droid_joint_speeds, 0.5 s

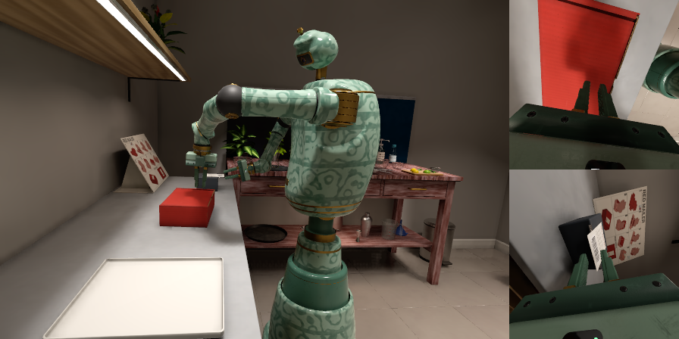R joints 66 84 -126 108 -57 -61 79, 405 -453 80, 96 7 -27, 26 2 96, 24. L joints 97 8 -111 81 116 -80 5, 484 0 128, 5 -3 -100, -100 1 -5, 16. Torso joints 388. Base. Camera 335 1101 384, -5 -98 -17, -100 4 5

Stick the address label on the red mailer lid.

[0.00, -0.09, 0.04, -0.08, 0.06, 0.03, 0.00, 1.00, -0.02, 0.26, 0.12, -0.12, -0.14, 0.09, -0.37, 1.00, 0.000, 0.000, 0.000, 0.000]
